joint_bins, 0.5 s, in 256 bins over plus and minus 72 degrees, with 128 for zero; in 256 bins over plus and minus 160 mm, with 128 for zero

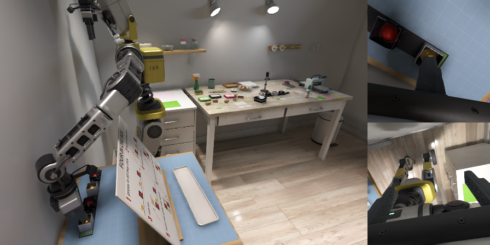R joints 157 47 -99 115 -31 106 -107, 228 -170 1310, 0 0 -100, 0 -100 0, 110. L joints 52 85 -88 65 103 -65 -6, 267 624 831, -15 -5 -99, -31 95 0, 0. Torso joints 469. Base. Camera 80 1128 1372, -25 -86 -44, -96 28 -1

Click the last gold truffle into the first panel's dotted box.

128 128 128 128 128 128 128 255 125 125 127 125 130 131 126 1 128 128 128 128
